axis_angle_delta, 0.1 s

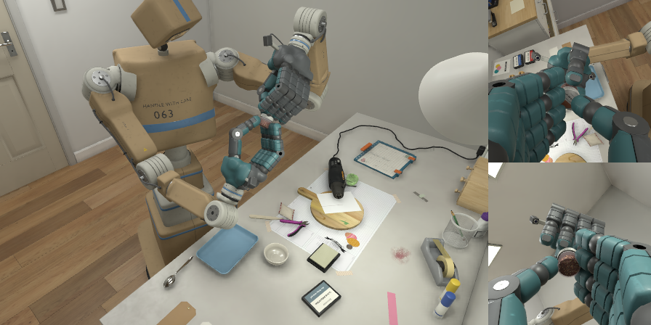R 546 135 1158, -30 62 72, 34 78 -53, 20, tips 0 -28 180, 43 18 184, 14 18 184, -14 18 184, -43 18 184. L 527 169 1202, 31 -61 -73, -95 -18 -25, 7, tips 0 16 177, 43 -17 182, 14 -17 182, -14 -17 182, -43 -17 182. Camera 1215 -252 1605, -72 36 -59, 44 90 0

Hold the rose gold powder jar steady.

right position: 0.0 0.1 0.2; rotation: -0.08 0.56 0.83 1.1; gripper: 0.6; thumb: 0.0 2.7 -1.1; index: 0.0 -1.3 -0.5; middle: 0.0 -1.3 -0.5; ring: 0.0 -1.3 -0.5; little: 0.0 -1.3 -0.5
left position: 0.0 0.0 -0.4; rotation: 0.30 -0.60 -0.74 26.0; gripper: 0.0; thumb: 0.0 -1.9 -0.9; index: 0.0 0.8 -0.3; middle: 0.0 0.8 -0.3; ring: 0.0 0.8 -0.3; little: 0.0 0.8 -0.3
